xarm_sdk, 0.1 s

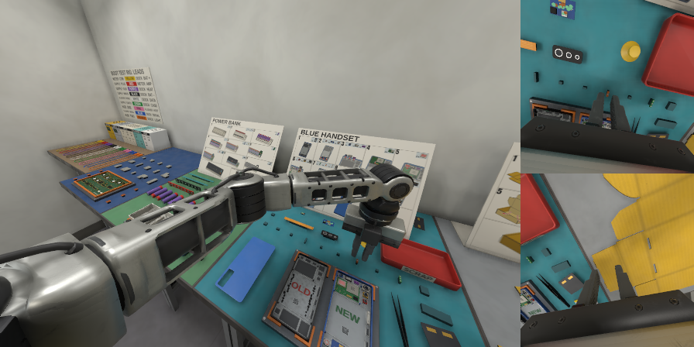R 431 -289 84, 0 0 -100, -18 -98 0, 29. L 506 -23 40, 0 1 -100, -1 -100 -1, 13. Base. Camera 119 46 421, 77 45 -46, 50 -87 0
right.set_servo_cartesian([430.9, -288.8, 84.0, 179.8, 0.1, -10.5])
right.set_gripper_position(225)
left.set_servo_cartesian([505.7, -23.4, 39.9, -179.7, -0.1, -0.8])
left.set_gripper_position(99)
base.move(0.0, 0.0, 0.0)

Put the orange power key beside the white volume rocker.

right.set_servo_cartesian([430.9, -288.8, 83.9, 179.8, 0.1, -10.5])
left.set_servo_cartesian([506.2, -24.3, 32.9, -179.7, -0.1, -0.8])
